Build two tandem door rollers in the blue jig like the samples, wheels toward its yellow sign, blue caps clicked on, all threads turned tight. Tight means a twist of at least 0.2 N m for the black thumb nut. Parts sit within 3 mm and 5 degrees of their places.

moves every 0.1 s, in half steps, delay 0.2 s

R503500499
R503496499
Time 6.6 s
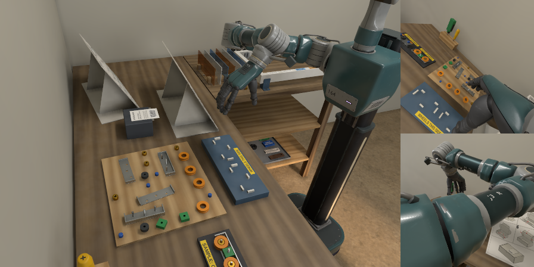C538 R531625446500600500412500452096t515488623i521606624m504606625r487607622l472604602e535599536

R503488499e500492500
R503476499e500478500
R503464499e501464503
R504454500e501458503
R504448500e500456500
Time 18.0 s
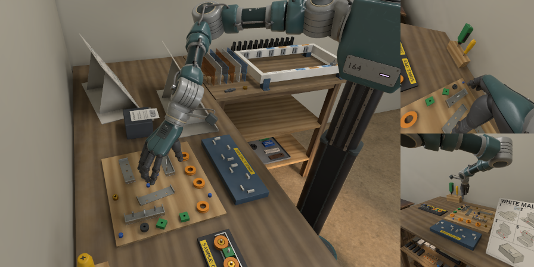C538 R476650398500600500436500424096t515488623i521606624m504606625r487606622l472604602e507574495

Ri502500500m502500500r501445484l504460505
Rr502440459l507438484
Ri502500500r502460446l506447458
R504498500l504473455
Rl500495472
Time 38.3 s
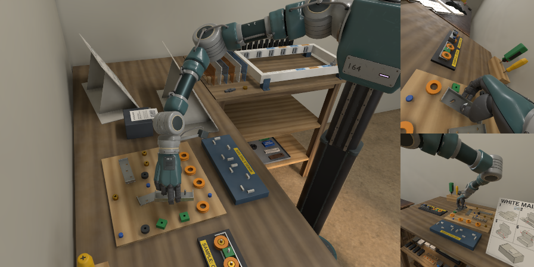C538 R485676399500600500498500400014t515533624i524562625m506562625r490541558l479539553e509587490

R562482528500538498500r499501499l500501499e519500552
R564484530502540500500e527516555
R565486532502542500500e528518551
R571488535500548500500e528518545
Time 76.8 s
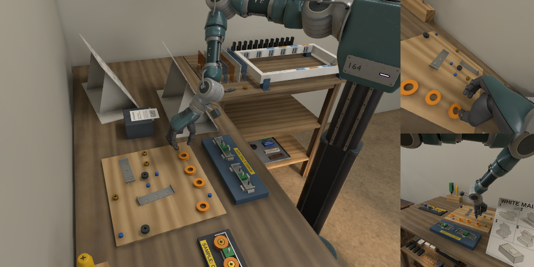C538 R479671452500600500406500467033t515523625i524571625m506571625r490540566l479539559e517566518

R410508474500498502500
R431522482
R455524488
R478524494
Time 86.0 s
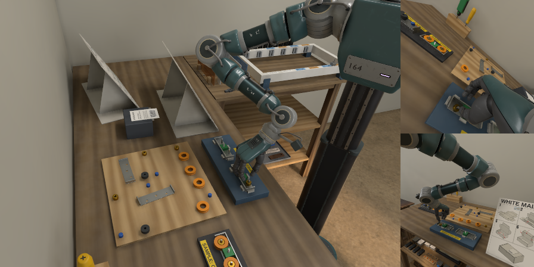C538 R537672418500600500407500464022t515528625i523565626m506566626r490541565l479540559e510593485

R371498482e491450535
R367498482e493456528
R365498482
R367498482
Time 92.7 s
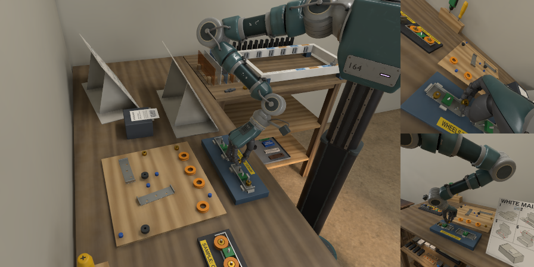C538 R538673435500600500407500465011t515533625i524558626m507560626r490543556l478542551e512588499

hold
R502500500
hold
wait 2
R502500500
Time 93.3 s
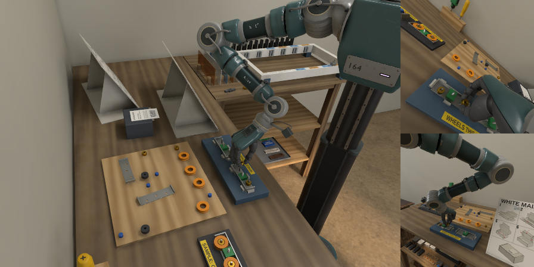C538 R539675435500600500407500464011t515533625i524558625m507560626r490543556l478542551e512589498

R500500500
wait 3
R500504498
R500508496
R500508498
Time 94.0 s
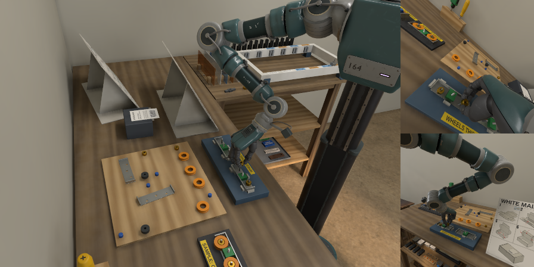C538 R538676435500600500407500464011t515533625i524558625m507560626r490543556l478542551e512589498

R502508500
R502510500
R504512500
R502512500
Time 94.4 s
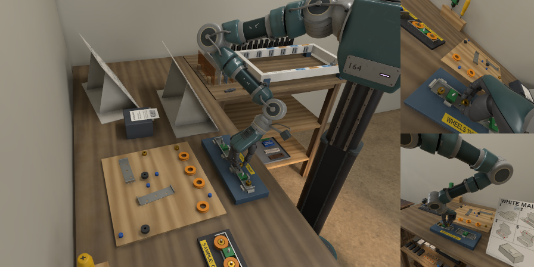C538 R538678435500600500407500464011t515533625i524558625m507560626r490543556l478542551e512590497

R502510500
R502506500
hold
hold
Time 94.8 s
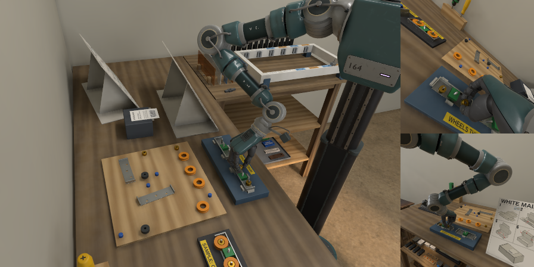C538 R538680435500600500407500464011t515532625i524558625m507560626r490543556l478542551e513591497

hold
Rt500505499i500499500m500497499
Rt499500500i500499500m500499500
Rt500499500i500501500m500501500
Rt500499500i500502500m500502500
Rt500498500i500503500m500503500
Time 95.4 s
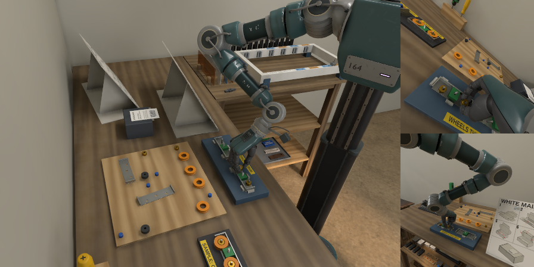C538 R538680435500600500407500464013t515531625i524558626m507560626r490543556l478542551e513591497

Rt500498500i500503500m500503500
Rt500496499i500506499m500505499r500500503l501498502
Rt500498499r500499504l500499503
Ri500504500r500498507l501498506
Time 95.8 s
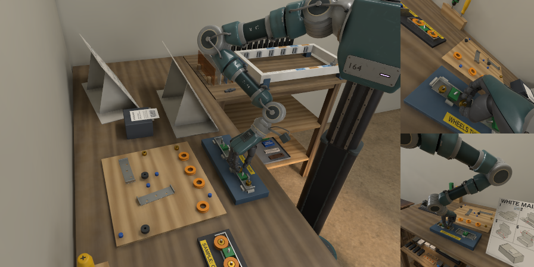C538 R538680435500600500407500464019t515528625i524562625m507563626r490542556l478542551e513591497

Rm499503500l500499504
R502492498t500501500r500500504
R502476500r500500502l500500502
R490464503500502500500m500499500r500500502
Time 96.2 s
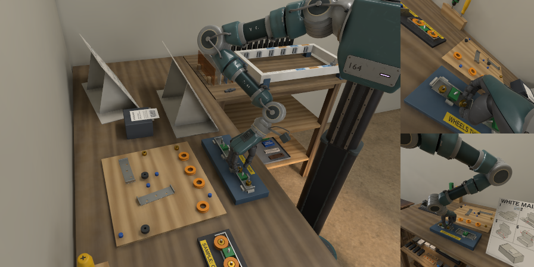C538 R538680435500600500407500464023t515527624i524565625m506566625r490541563l478540557e513591497

R469458509e495450530
R438466516500506500500r500500502l500500501
R409482526500512500500
R389494532500516500500l501500501
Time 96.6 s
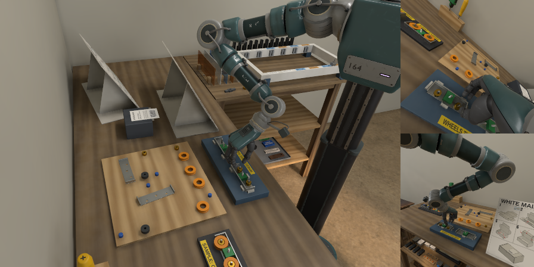C538 R531672436500600500406500466023t515528624i524566625m506566625r490541565l478540558e512583502

R379498533500518500500
R377498533500520500500
R376498535500522502500
R374498535500522502500
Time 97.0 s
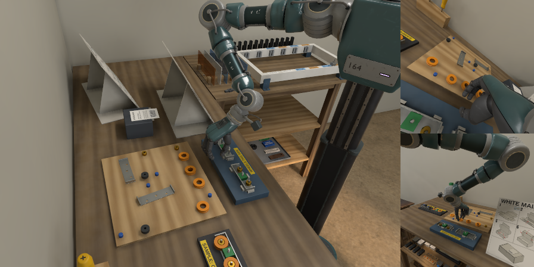C538 R507672443501600500402501478023t515528624i524566625m506566625r490541566l479540559e514572512

R374498535500522502500
R375498533500522502500
R376498535500522500500
R381500533500520500500
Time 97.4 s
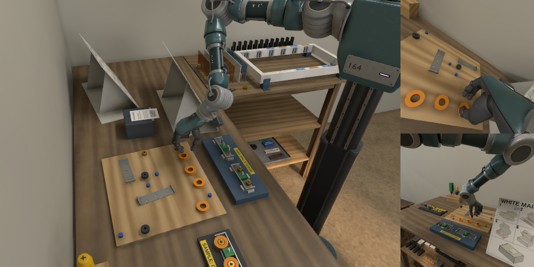C538 R484672449500600500400500492023t515528624i524566625m506566625r490541566l479540559e515569514

R387502532500520502500
R405510528500520502500e483514468
R426518519500518502500e483514466
R451522514500514502500
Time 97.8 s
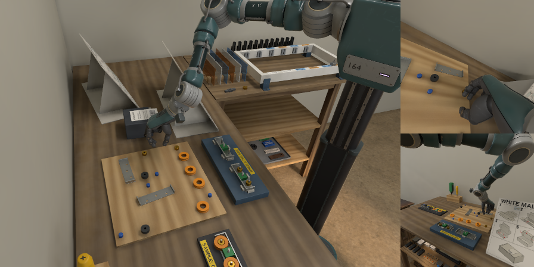C538 R457673457501600500400501508023t515528624i524566625m506566625r490541566l479540559e514571511

R477524508502510502500
R495518506
R502508500
hold
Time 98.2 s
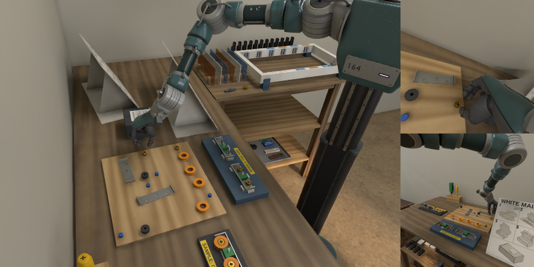C538 R450678459500600500401500516023t515528624i524566625m506566625r490541566l479540559e511574506

hold
R502500500500502500500
hold
R504498500
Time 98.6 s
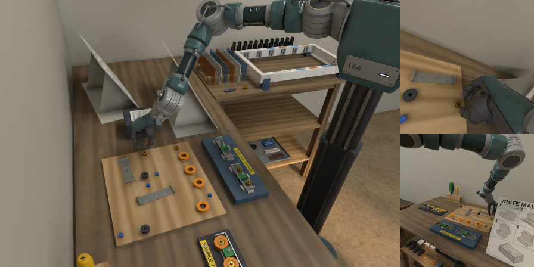C538 R449678458500600500401500516023t515528624i524566625m506566625r490541566l479540559e511574506

R504506502t500498500i500501500m500501500
R502522502
R502534500
R502536498
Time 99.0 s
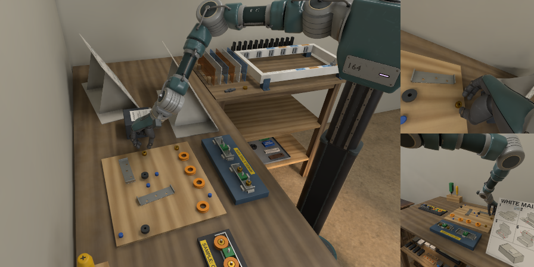C538 R449680459500600500401500517025t515527624i524566625m506567625r490541566l479540559e511575505

R504528500
R504520500
R504510500
hold
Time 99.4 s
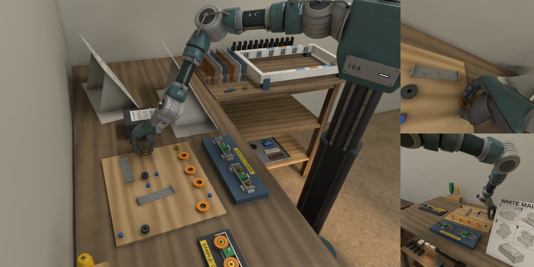C538 R449686459500600500401500516026t515526624i524567625m506567625r490541566l479540559e510579501

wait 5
R504496498
hold
hold
hold
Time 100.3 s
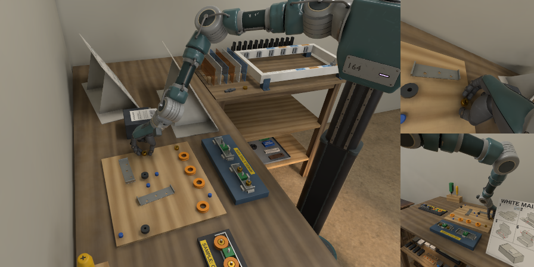C538 R450687458500600500401500516026t515526624i524567625m506567625r490541566l479540559e510579501

R502498502
R500498504
hold
hold
R504498500
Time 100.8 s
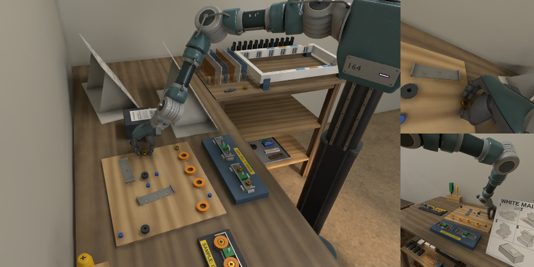C538 R449687459500600500401500517026t515526624i524567625m506567625r490541566l479540559e510579501

hold
Rt500503500i500497500m500498500
Rt500506500i500495500m500496500
Ri500495500
Rt500505500i500494500m500496500
Rt500505500i500495500m500496500
Rt500500499i500499500m500496500
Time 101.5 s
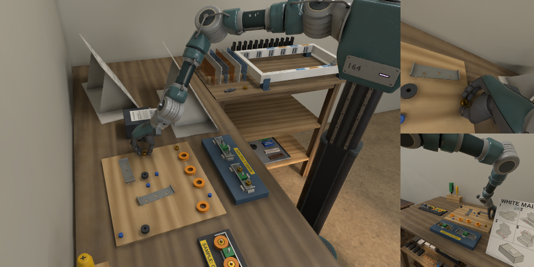C538 R449687459500600500401500517016t515531624i524562626m506563625r490541566l479540559e510579501

Rt500499499m500496500
Rt500504499i499497499m501500500
Rt501510498i499494499m500499499r500500498l500500499
Rr500500497l500500497
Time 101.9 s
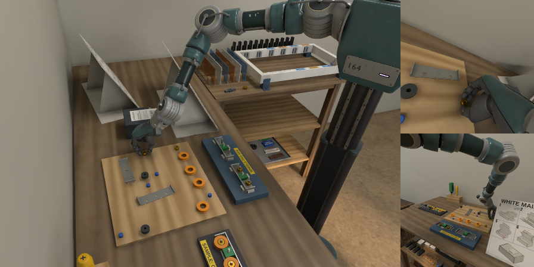C538 R449687459500600500401500517015t515531624i524561626m506560625r490541566l479540559e510579501

R504496500t501509498m500497499
R506482501500498500500t502509498i499494498m500496499r500500497
R512464501500496500500r500500497l501501498
R530448501500492500500m500496498l501501498
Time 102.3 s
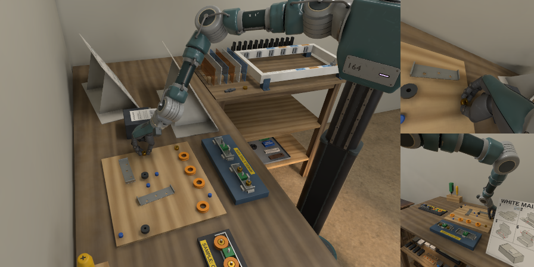C538 R449686459500600500401500516011t514534624i524560626m506561625r490541563l479540556e510578502

R554442499500488500500r500500497l500501498
R584446500500482500500t502510497l500500498
R611456498500480500500t502511497i499494498r500500497l500500498
R629470498500478500500t502512496i499493497m499496498l500501498
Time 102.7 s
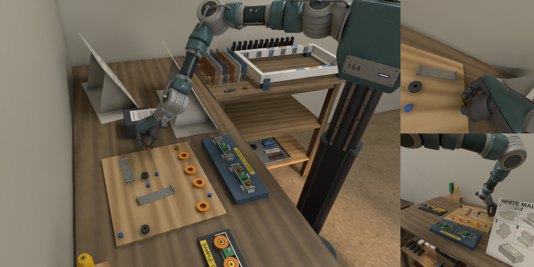C538 R456676459500600500400500510011t514533624i524559626m507560625r490541560l479541554e514571512

R637482496498478500500r500501497l500501498
R639492498498478498500
R639496498500478498500t503511497i498493498
R639500498500478500500r499501499
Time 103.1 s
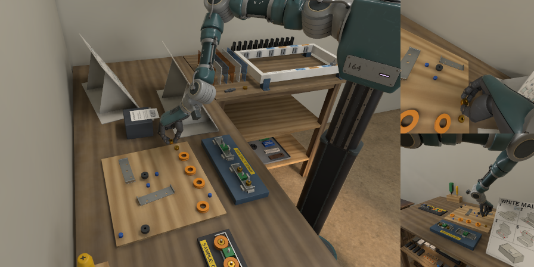C538 R482671458499600500400499494010t514534624i525559625m506560625r490541557l478541552e519565520

R639500497500478500500
R631500498500478498500
R621502497500478498500
R599508499500480500500
